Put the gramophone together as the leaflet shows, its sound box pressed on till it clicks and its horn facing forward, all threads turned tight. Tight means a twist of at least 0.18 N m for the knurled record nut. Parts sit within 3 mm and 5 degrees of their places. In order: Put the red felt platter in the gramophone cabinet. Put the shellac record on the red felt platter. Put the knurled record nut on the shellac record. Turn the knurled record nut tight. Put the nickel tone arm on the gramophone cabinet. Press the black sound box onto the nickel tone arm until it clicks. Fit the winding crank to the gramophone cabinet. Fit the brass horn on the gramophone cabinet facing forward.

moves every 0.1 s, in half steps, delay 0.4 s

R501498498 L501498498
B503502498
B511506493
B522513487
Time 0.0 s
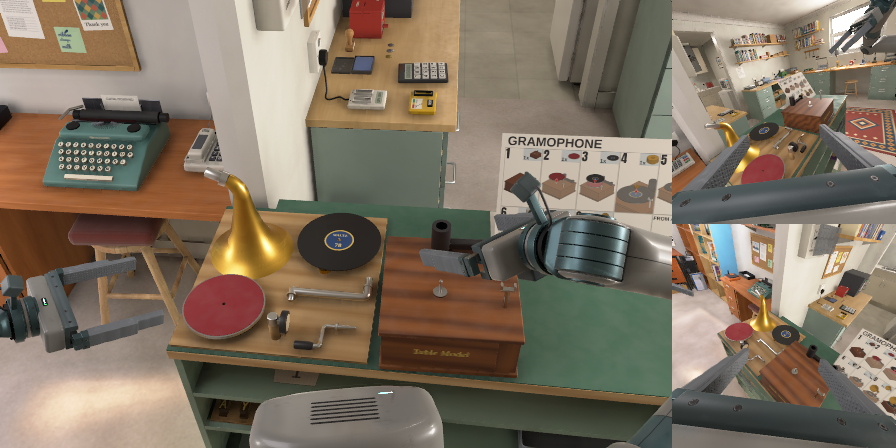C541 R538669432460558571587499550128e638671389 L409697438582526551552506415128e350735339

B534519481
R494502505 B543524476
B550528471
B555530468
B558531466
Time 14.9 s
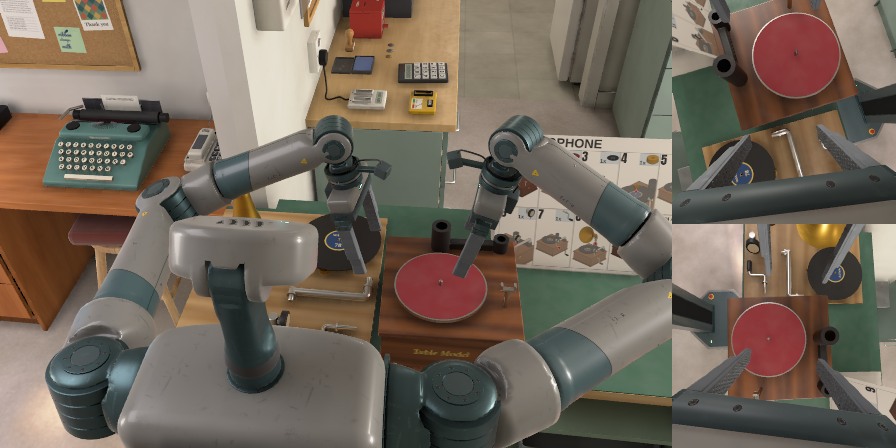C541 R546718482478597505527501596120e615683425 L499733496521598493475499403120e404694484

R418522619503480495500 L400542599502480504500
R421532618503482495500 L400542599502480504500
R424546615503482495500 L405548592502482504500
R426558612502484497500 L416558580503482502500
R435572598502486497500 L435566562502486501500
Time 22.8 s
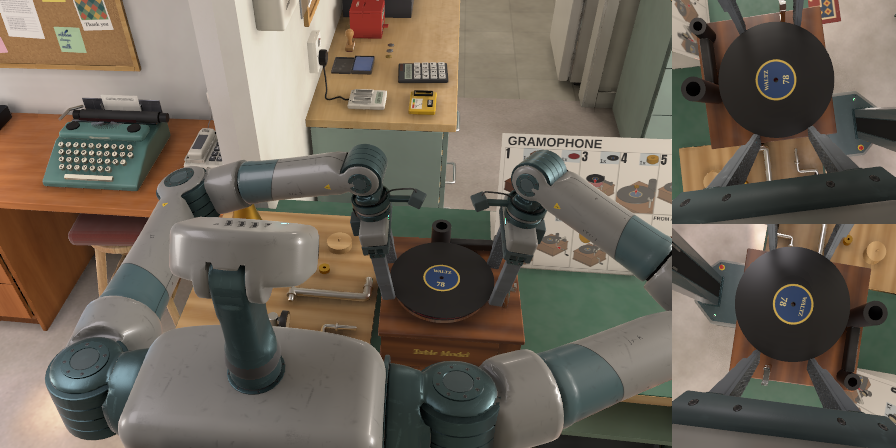C541 R562734467483598502511500599086e626689403 L513734473516599498490500401086e420687484

R493512500 L502512497
hold
L502502497
hold
hold
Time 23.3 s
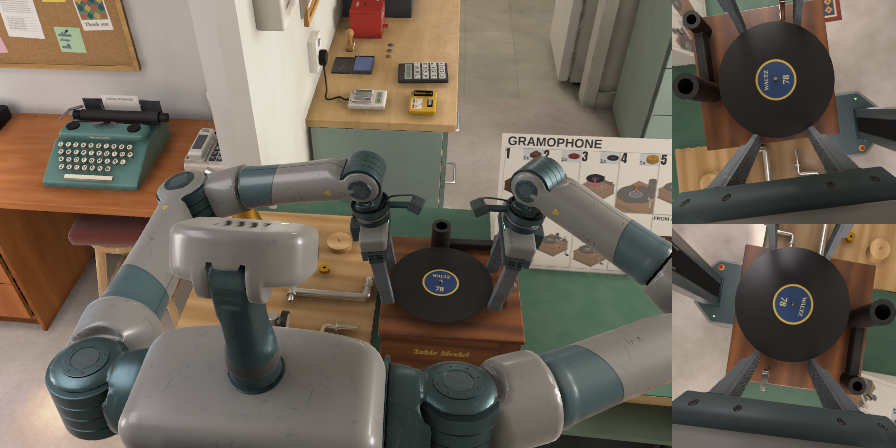C541 R562737467483598502511500599086e627690402 L513737473516599498490500401086e420690484

R493500500502500501534 L501500496499502497534
hold
hold
R497498498500500500500 L498498499500502500500
R499486497 L496486499
R502468497 L494468498
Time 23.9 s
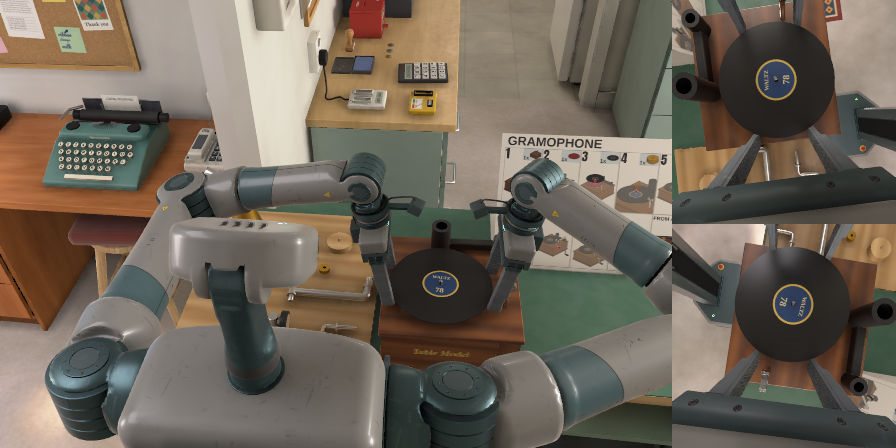C541 R562738467482598502511500599110e627690402 L513738473517599498489500401104e419690484

R500442500500498500497e497474512 L483446503499500497493
R492418504500496500500 L467432509498500492500e461480504
R473404515501488498493 L440446520497500483481e415504504
R441404530501478496500 L414480530496500473500e367544499
R413410545502468494491 L392516540495502465487
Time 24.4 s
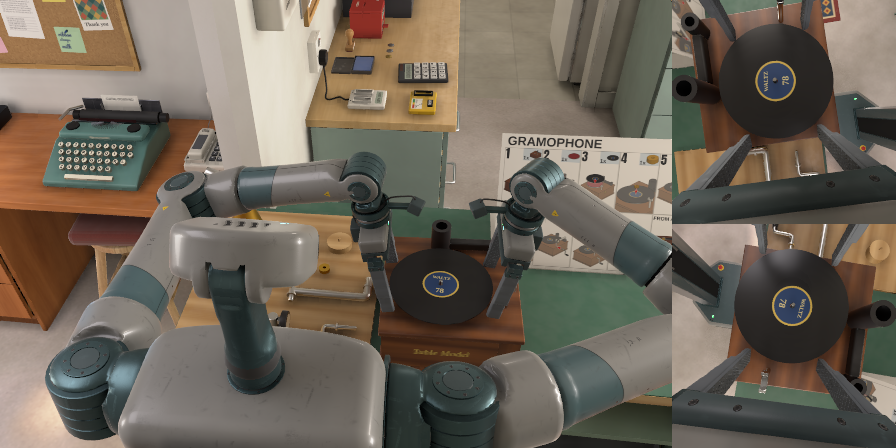C541 R562736467482598502511500599119e627689403 L513735473517599498488500401120e419688484

R394422556503462492500e428448625 L381538547496502461500
R383434561503458492491e423430619 L378546547495502458488
R379450563505456493500e415426614 L379548545495502458500
R377470563505454493492e406444612 L380548544495502458487
R374490564505454493500e395452610 L379548545495500458500
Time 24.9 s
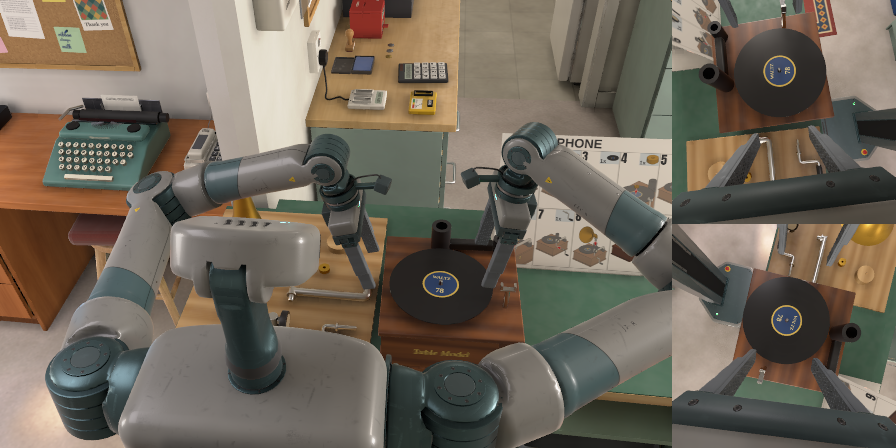C541 R553719472483599501499499600101e619681419 L500730478531595496488500401088e394695483

R373510565506452492493e393464603 L377548549495500458487
R374526566506454492500e391474595 L375548548495500458500
R377540566505454493493 L382544545496500461492
R382552562505456493500 L398538539497500466500
R386564560505458493493 L425528528498500474500
